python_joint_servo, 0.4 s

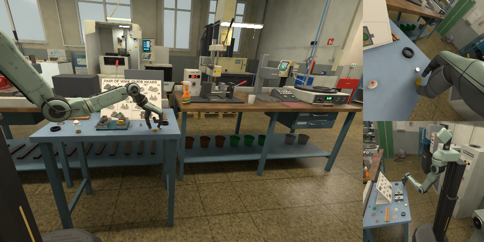R joints 61 20 86 -10 -70 16, 374 -562 901, 0 0 -100, 23 -97 0, 19, tips 19 29 149, 20 83 150, 8 52 90, -14 48 79. Torso joints 733. Base. Camera -602 -560 1320, 92 -16 -37, -15 -99 5
arm.servo_j([1.066, 0.340, 1.499, -0.174, -1.215, 0.281])
arm.gripper.move(0.019)
arm.move_thumb(0.019, 0.029, 0.149)
arm.move_index(0.020, 0.083, 0.150)
arm.move_middle(0.008, 0.052, 0.090)
arm.move_ring(-0.014, 0.048, 0.079)
torso.move(0.733)
base.move(0.000, 0.000, 0.000)

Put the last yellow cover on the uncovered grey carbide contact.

arm.servo_j([1.074, 0.348, 1.486, -0.173, -1.211, 0.281])
arm.move_thumb(0.019, 0.030, 0.149)
